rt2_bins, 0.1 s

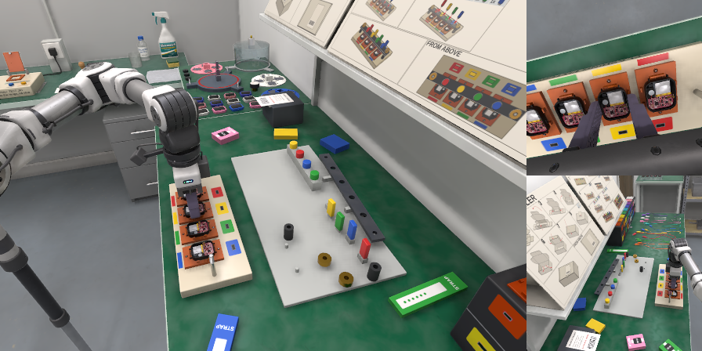R 603 -24 45, 1 0 -100, 1 100 0, 37. Base. Camera 601 -566 506, 23 77 -59, 95 -30 -2

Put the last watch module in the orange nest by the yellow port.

0 128 128 128 128 128 128 147 128 128 128
